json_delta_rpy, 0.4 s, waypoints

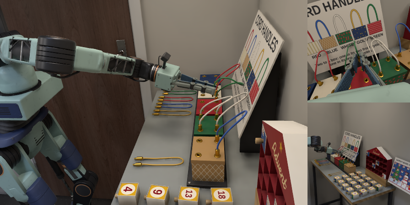R 706 67 175, 96 -13 -26, -14 -99 0, 10. Base. Camera 725 -816 584, -22 86 -45, 98 19 -11

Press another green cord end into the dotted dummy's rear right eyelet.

{"arm": {"position": {"x": 7.6, "y": 2.1, "z": -43.6}, "rotation": {"roll": -1.1, "pitch": -10.6, "yaw": -0.7}, "grip": 0.00}, "base": {"forward": 0.0, "left": 0.2, "turn_left": 0.0}}
